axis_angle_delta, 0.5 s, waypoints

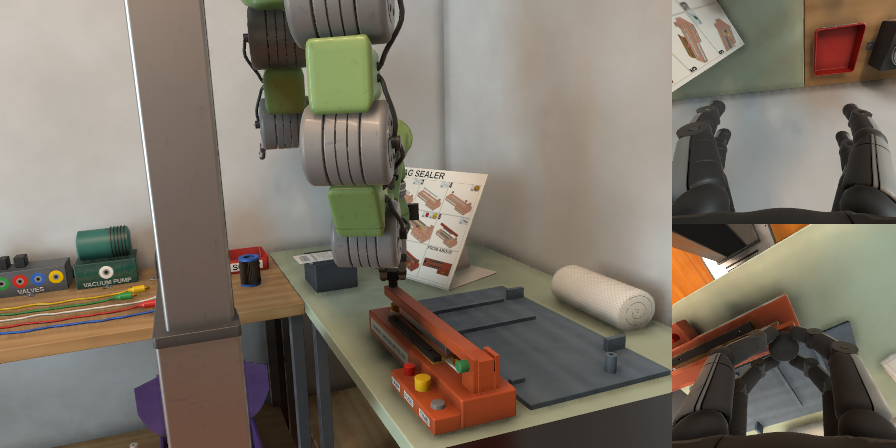R 262 155 131, 0 0 -100, 38 93 0, 11, tips 19 -14 146, 18 14 146, -18 13 146, -18 -12 146. L 184 770 329, 5 25 -97, -99 12 -2, 126, tips 18 74 147, 18 -74 147, -18 -74 147, -18 74 147. Base. Camera -116 -852 472, 25 94 -22, 96 -27 -6

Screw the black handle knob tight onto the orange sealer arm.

right position: 0.0 0.0 0.0; rotation: 0.00 0.00 -1.00 47.2; gripper: 0.0; thumb: -0.1 0.5 -0.2; index: 0.1 -0.7 -0.3; middle: 0.1 -0.5 -0.1; ring: 0.1 0.5 -0.2
left position: 0.0 0.0 0.0
base: 0.0 0.0 0.0
